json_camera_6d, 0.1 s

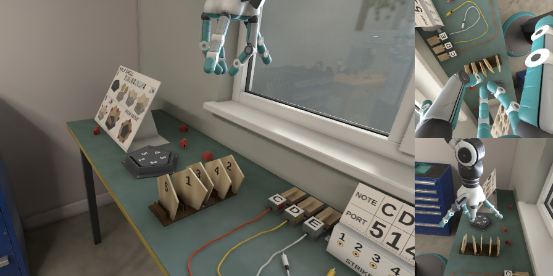R 38 -140 506, -7 92 40, -81 -28 51, 13, tips 0 -15 147, 113 -37 129, 8 12 147, -8 12 147, -113 -37 129. Base. Camera 486, 7 -91 -40
{"arm": {"position": [0.038, -0.140, 0.506], "rotation": [-0.580, 0.286, -0.763, -0.812, -0.283, 0.511], "gripper": 0.013, "thumb": [0.000, -0.015, 0.147], "index": [0.113, -0.037, 0.129], "middle": [0.008, 0.012, 0.147], "ring": [-0.008, 0.012, 0.147], "little": [-0.113, -0.037, 0.129]}, "base": [0.000, 0.000, 0.000]}

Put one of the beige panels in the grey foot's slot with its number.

{"arm": {"position": [0.037, -0.141, 0.506], "rotation": [-0.579, 0.287, -0.763, -0.812, -0.283, 0.510], "gripper": 0.013, "thumb": [0.000, -0.015, 0.147], "index": [0.113, -0.037, 0.129], "middle": [0.008, 0.012, 0.147], "ring": [-0.008, 0.012, 0.147], "little": [-0.113, -0.037, 0.129]}, "base": [0.033, 0.052, -0.051]}
